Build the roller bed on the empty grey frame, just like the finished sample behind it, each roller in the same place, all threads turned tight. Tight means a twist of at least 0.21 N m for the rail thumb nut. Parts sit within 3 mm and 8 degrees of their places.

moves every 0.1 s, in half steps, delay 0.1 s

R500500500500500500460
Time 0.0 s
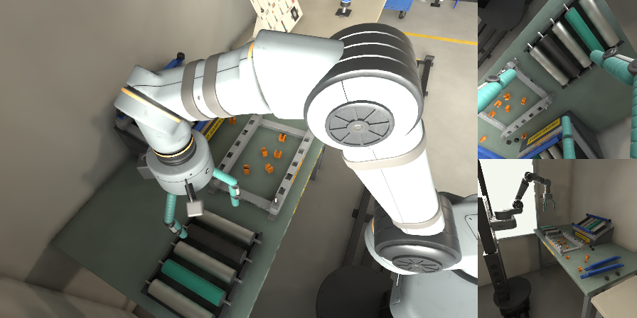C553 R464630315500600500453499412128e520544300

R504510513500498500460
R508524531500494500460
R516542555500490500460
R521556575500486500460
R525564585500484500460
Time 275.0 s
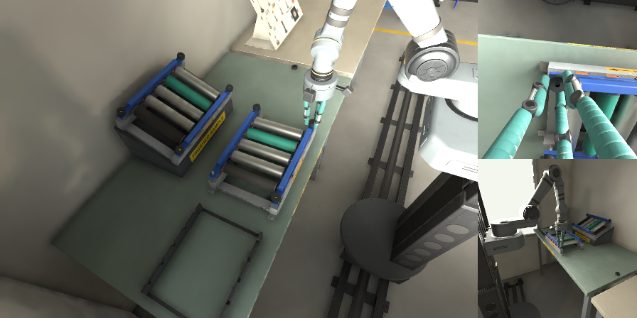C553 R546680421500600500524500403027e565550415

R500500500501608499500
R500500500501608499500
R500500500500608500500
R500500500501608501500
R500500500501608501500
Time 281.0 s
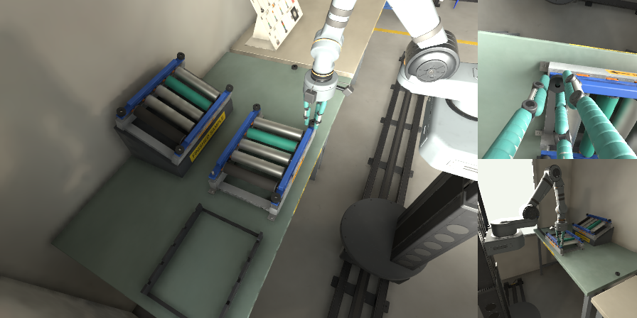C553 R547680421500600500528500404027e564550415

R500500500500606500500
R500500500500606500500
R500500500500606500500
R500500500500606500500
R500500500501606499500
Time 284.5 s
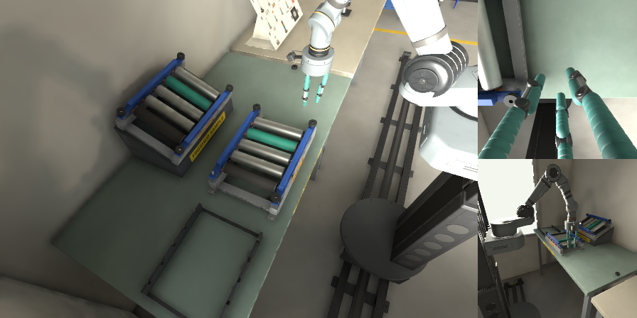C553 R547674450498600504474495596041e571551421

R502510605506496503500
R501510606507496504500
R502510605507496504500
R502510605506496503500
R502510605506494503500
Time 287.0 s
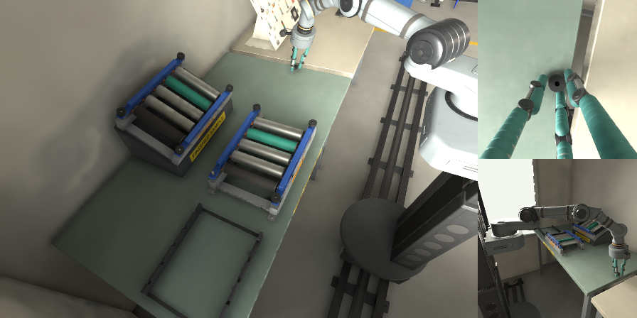C553 R545698536489598518462480590034e580601476

hold
R500500500500500500486
hold
hold
hold
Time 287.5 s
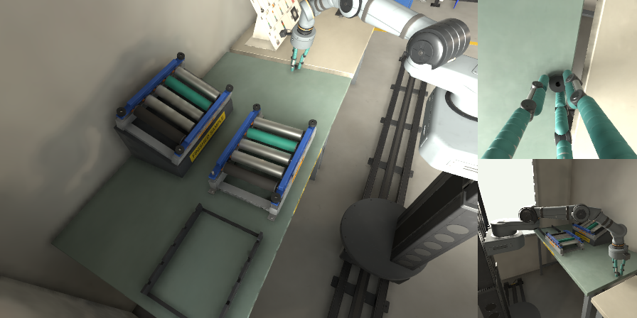C553 R545698535489598518462479590029e580601476

hold
hold
hold
hold
R499480490
R493462476500498500500
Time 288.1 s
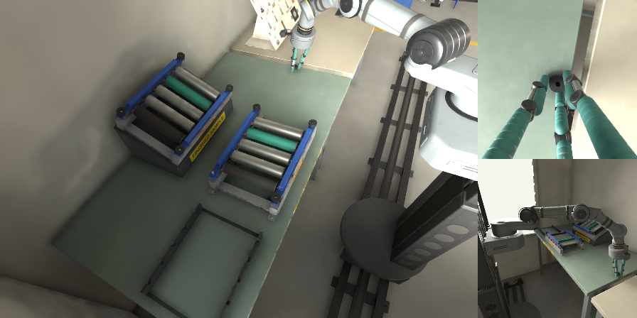C553 R545698535489598518462479590028e580601476

R478454446499496499500
R462458422497494497500
R453466409497494497500
R451472408497494497500
R451474408497494497500
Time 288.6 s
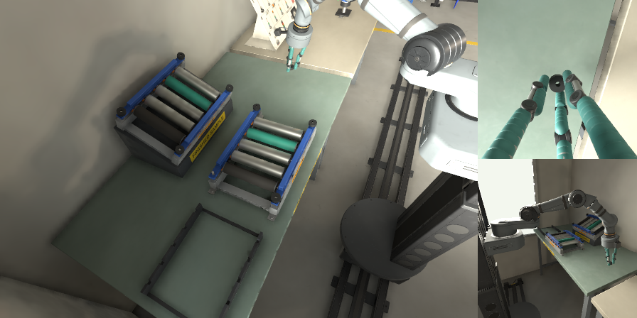C553 R537687517488598517458480588028e574584465

R451476408497494497500
R450476409497494497500
R451476411496494499500
R451476411496494499500
R450476409497494500500
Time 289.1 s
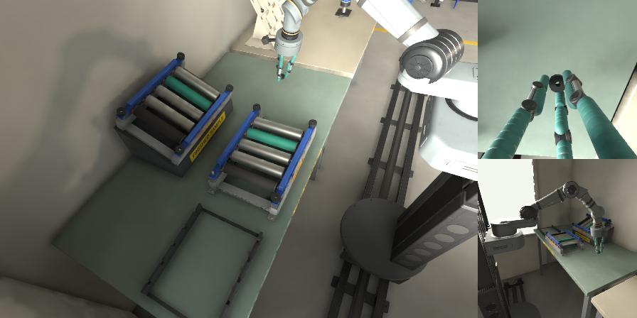C553 R523680492489598514452482586028e564573448

R450476409499492499500
R451476408497492497500
R450476409497494497500
R451476411497494500500
R453476415497494500500
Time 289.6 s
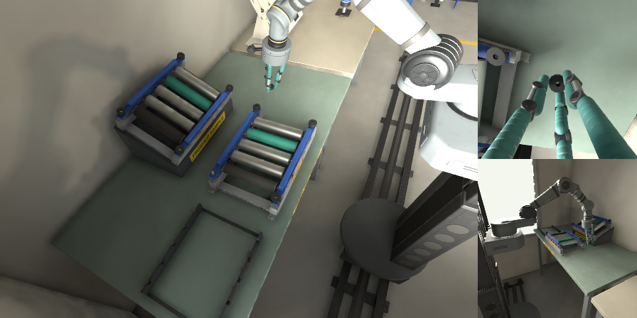C553 R510673467489599512447484583028e557567431

R458478426499496499500
R469484446499496499500
R482492467
R492496486
hold
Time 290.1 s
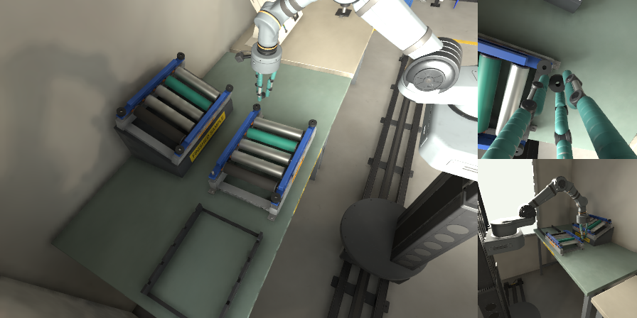C553 R501669451490599510444485581028e553564420

hold
hold
B500502500
B500510500
B500520500
B500531500
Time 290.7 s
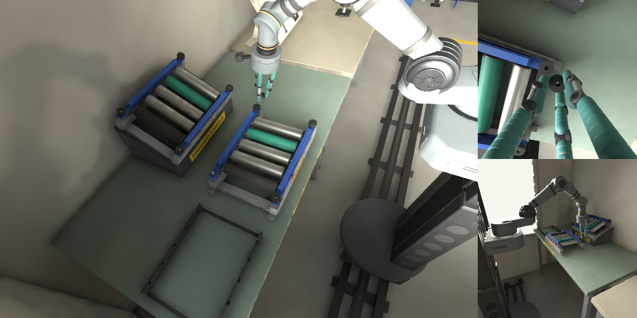C553 R501669451489599510444486581028e552564418

B500540500
B501548500
B501555500
B500561500
B500564500
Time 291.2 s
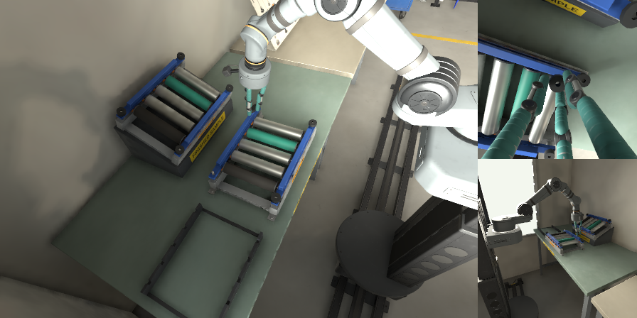C553 R490669430489599510444486581028e541564398

B500566500
B501566501
B501565501
B500562500
B500557500
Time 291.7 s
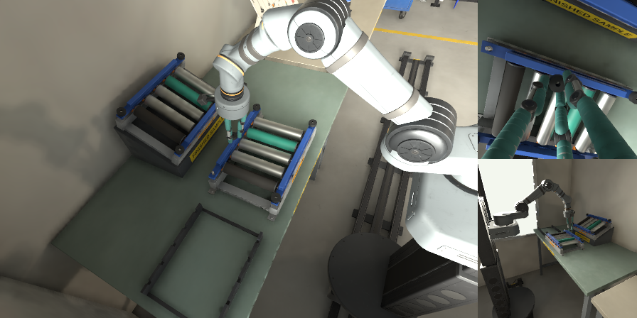C553 R473669398490599510444486581028e524564366

B500550500
B501543500
B501534500
B500524500
B500513500
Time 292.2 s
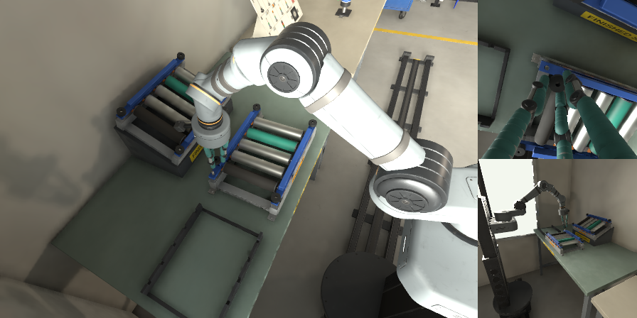C553 R460669374490599511444485581028e512564342

hold
hold
hold
hold
R499500496
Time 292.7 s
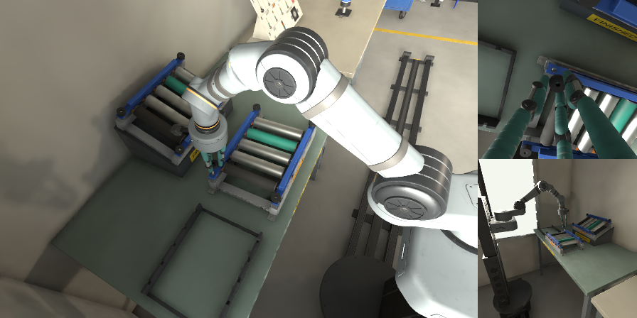C553 R459669372489599510444486581028e511564340

hold
hold
hold
hold
R501510501
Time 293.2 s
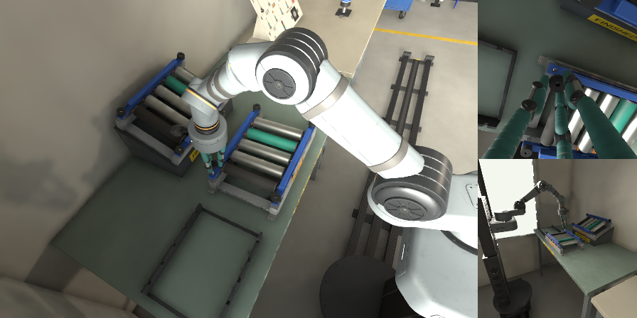C553 R459669371489599510444486581028e510564340

R501520504
R501516504
hold
hold
hold
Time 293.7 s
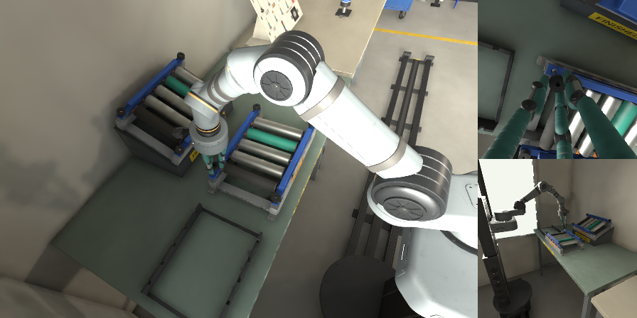C553 R459672372489599510444486581028e510566341

hold
hold
hold
R499502501499500499500
R496504501
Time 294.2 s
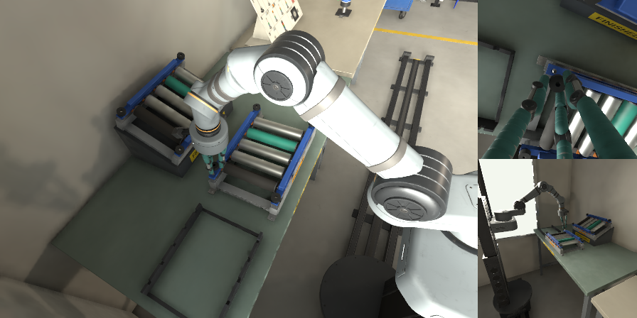C553 R459671372489599510444486581028e510565340

R494506500
R493508499
R493508499500500497500
R494508500
R494508500
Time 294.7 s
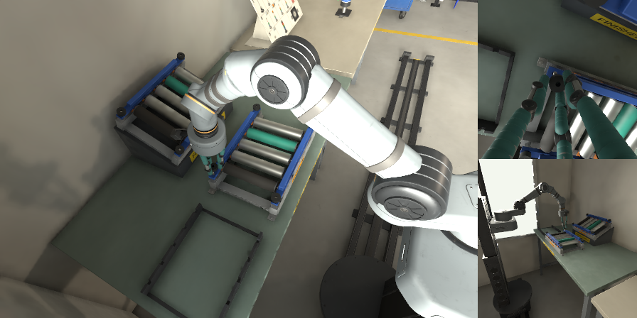C553 R458673372491599510443487581028e508568341

R494508500
R494506500499500499500
R494506500
R496508501
R497508500
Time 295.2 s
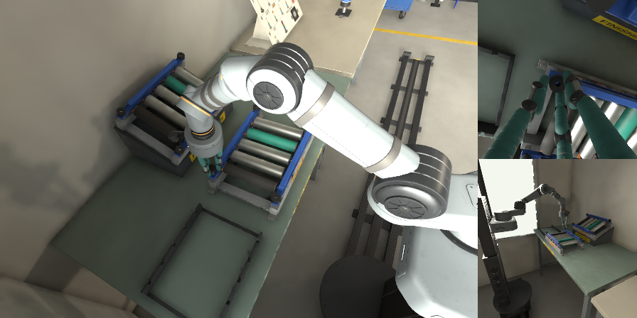C553 R456675372492599509443488582028e506571342

R499508499
R500508500
R500510500
R500510500
R500508500
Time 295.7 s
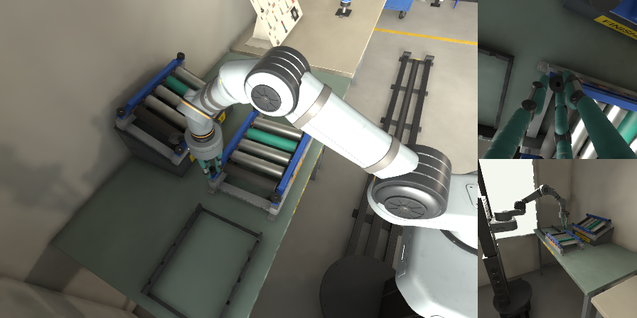C553 R456678372492599509443488582028e505572342

hold
hold
R499502501
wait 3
R500500500
hold
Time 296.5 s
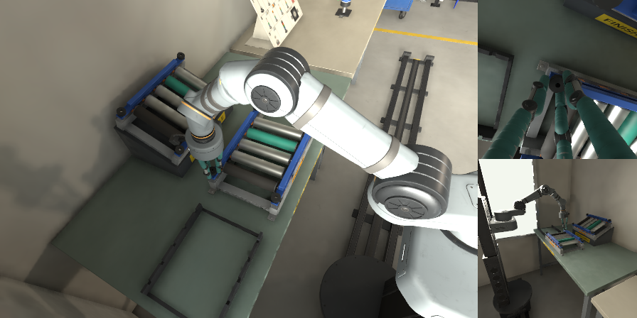C553 R456678372492599509443489582027e505573342

hold
hold
R500500500500500500510
R500500500500500500507
hold
R500500500
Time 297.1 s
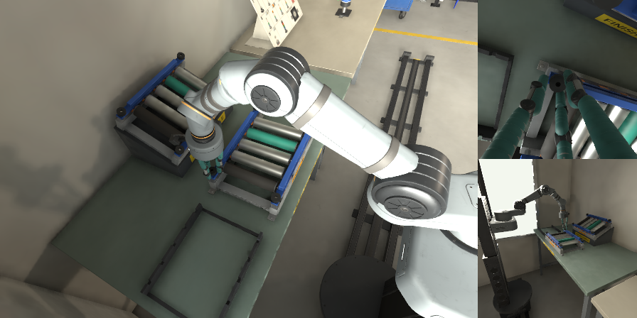C553 R456678372492599509443489582034e505573342

R500498500500498500500
R500490500501492499500
R500482500500480497500
R501484499501456496500
R500492500503438494500
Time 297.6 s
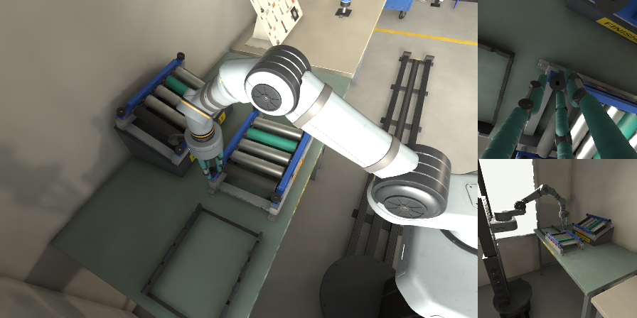C553 R456676372493599508437489577034e506572342

R500498500503430492500
R499498501503428492500
R499496501501428493500
R500496500501428493500
R500498500501426493500
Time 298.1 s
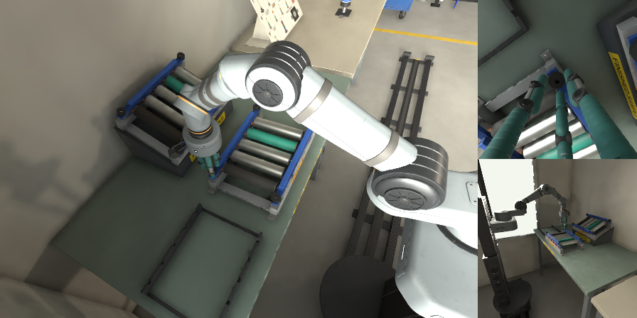C553 R456675372494600507403493523034e506571344

R499498501500426494500
R499496501500428494500
R500496500500428494500
R500496500500428494500
R499498501500426494500
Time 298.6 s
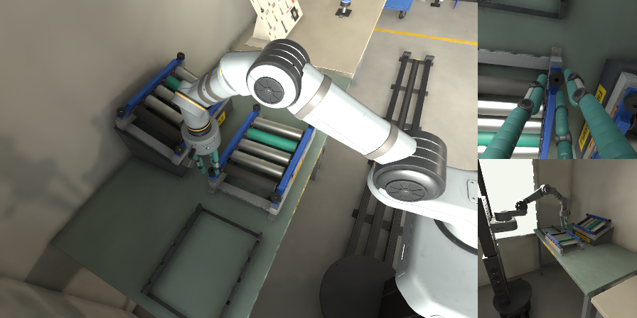C553 R456674372496600505411499455034e506572347

R499498501500428494500
R500498503499428496500
R500500500499426496500
R500502503499428496500
R499504501499426496500
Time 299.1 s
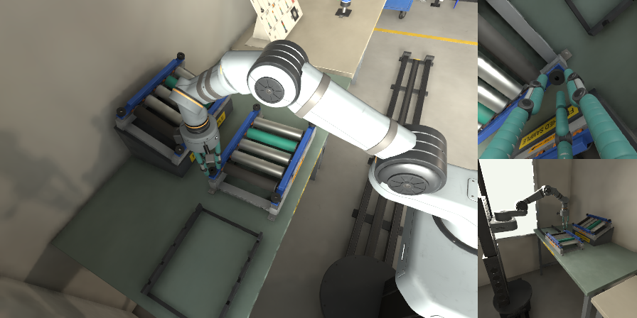C553 R456673372498600503460502408035e506574349

R500504500499426496500
R500504500500428497500
R500502500499432499500
R500502500499444499500
R500502500499456499500
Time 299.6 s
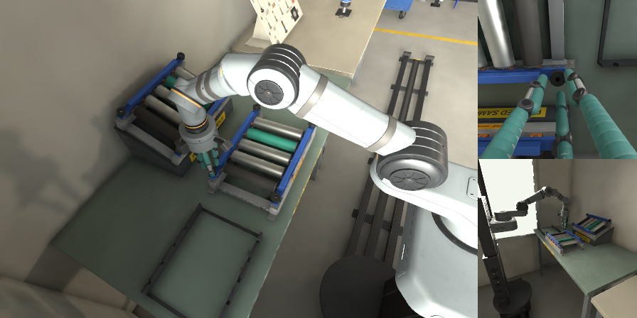C553 R456674372499600501528501404034e506576351

R500504500499462499500
R501502499499468499500
R500500500499482499500
hold
R500500500500500500500
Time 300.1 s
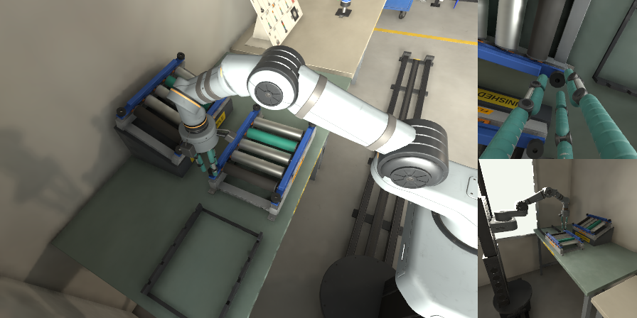C553 R456674372500600500557500418034e506578352

hold
hold
R501510499
R501520499
R501522499
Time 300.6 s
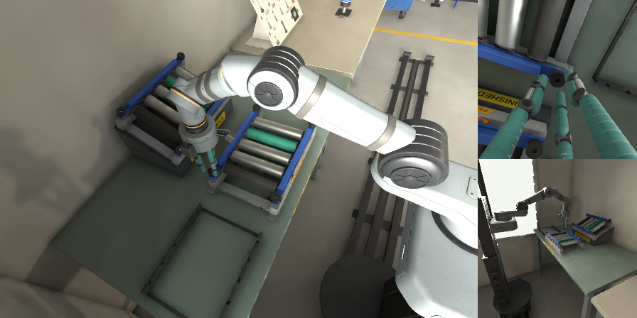C553 R456675372500600500557500418035e506578352

R500516500
R500508500
hold
hold
R500500500501500501486
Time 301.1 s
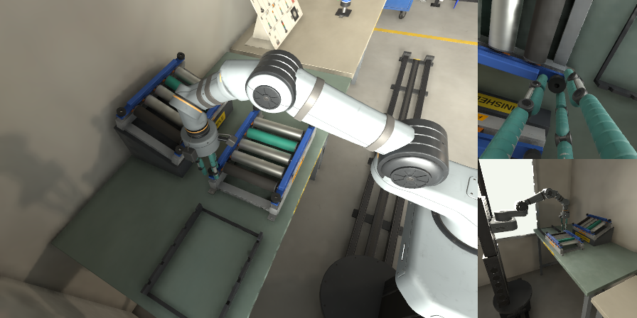C553 R456679372500600500557500418035e505580352

hold
hold
hold
hold
hold
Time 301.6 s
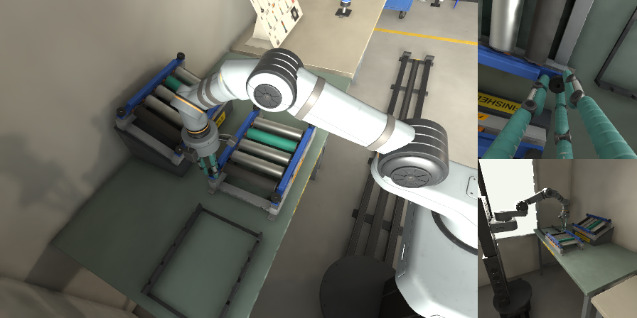C553 R456679372500600501557501418028e506579352

R499500499499500501492
hold
hold
R499502499
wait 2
R499502499500546500500
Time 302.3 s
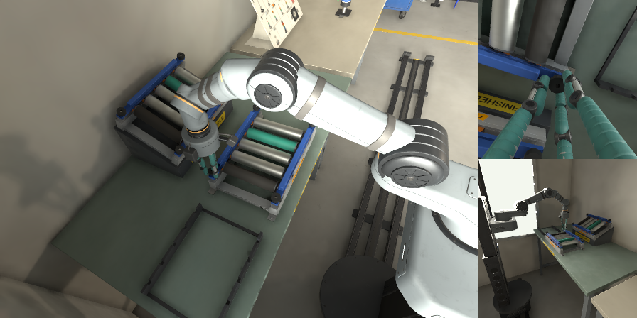C553 R456679372500600501557501418027e506579352

R499502499500590500500
R499502499499606501500
R499502499499604501500
R499502499500606500500
R499502499500606500500
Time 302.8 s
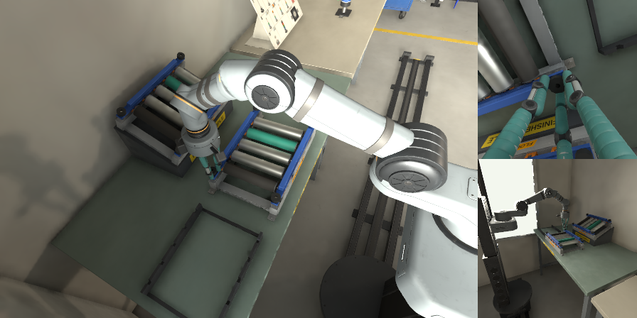C553 R456679372500600500477500403027e505579351

R500502500500604503500
R500502500501604501500
R500502500500606500500
R500502500500606500500
R500502500501606501500
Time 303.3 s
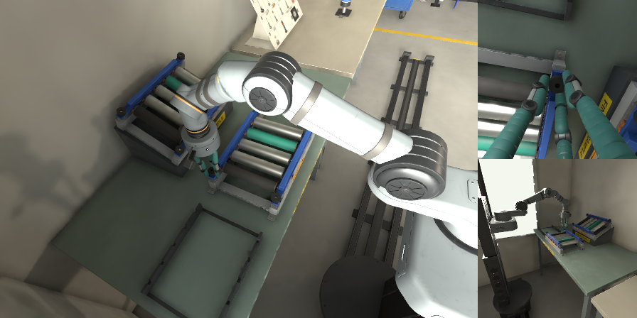C553 R456679372500600500406500467027e504579349

R500502500501606501500
R500502500500606500500
R500502500500606500500
R500502500500604500500
R500502500500606500500
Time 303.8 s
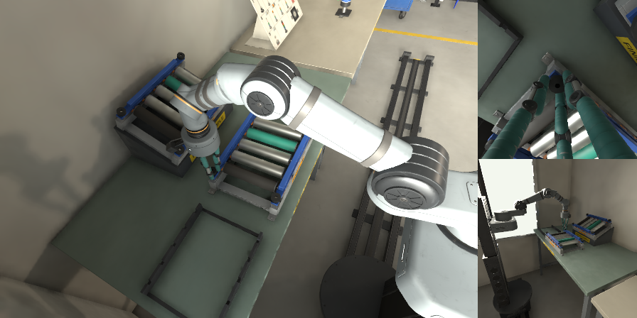C553 R456679372500600500421500562027e503580347

R500502500500606500500
R500502500500606500500
R500502500501606501500
R501502499500598500500
R501502499500560500500
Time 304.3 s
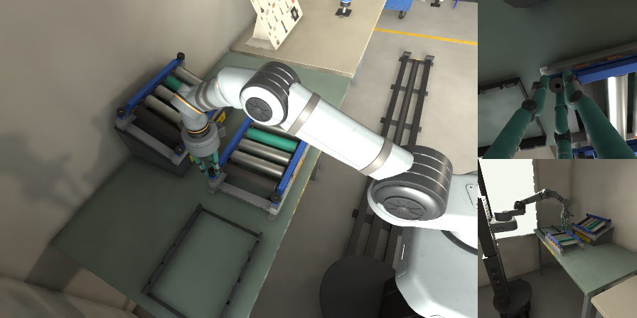C553 R456679372499600500509500600027e503581345

R501502499500522500500
hold
hold
R501500499500496500510
R501500499500488500507
